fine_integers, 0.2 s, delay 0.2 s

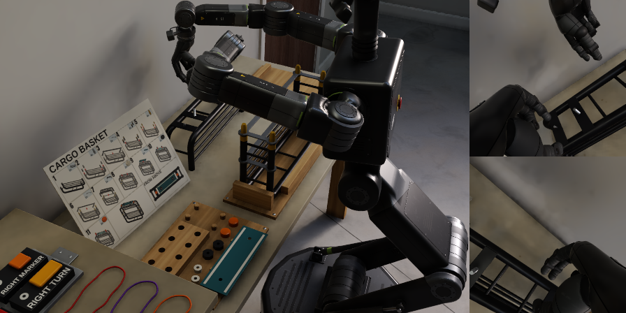R 611 -213 206, -57 5 -82, 81 -8 -58, 36, tips 15 21 125, 24 72 126, 6 72 125, -10 40 66, -21 39 60. L 516 -68 239, 0 0 -100, -100 9 0, 22, tips 15 -21 125, 15 -72 126, 7 -44 74, -10 -40 66, -22 -39 60. Base. Camera -117 1383 1180, 27 -75 -60, -94 -34 0
61063,-21322,20591,-19462,-17754,5697,3616,1491,2111,12483,2359,7242,12558,646,7211,12530,-964,4027,6589,-2090,3859,5966,51572,-6776,23857,21187,-23180,-30,2159,1512,-2115,12463,1493,-7185,12570,653,-4365,7414,-972,-4047,6595,-2151,-3892,5969,0,0,0

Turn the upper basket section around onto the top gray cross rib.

61071,-21305,20656,-19465,-17756,5690,3606,1502,2086,12484,2355,7183,12555,641,7191,12528,-970,4014,6499,-2143,3894,5897,51450,-9015,21919,21183,-23186,-32,2156,1527,-2111,12460,1483,-7196,12568,649,-4364,7422,-977,-4065,6585,-2094,-3959,5941,-23,-11,2
